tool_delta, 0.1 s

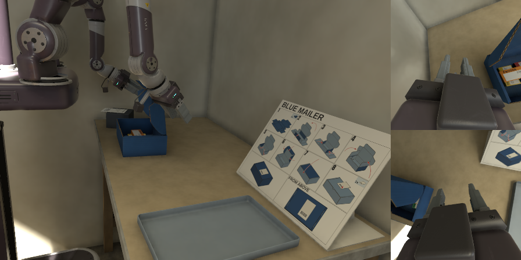R -32 236 929, 47 75 47, 71 -1 -70, 59. L -250 249 1408, 82 52 23, 4 35 -93, 29. Base. Camera 1235, 2 29 96, 100 -8 0

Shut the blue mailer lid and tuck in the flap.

R501500501500500500500 L500499501500500500500 B472536487
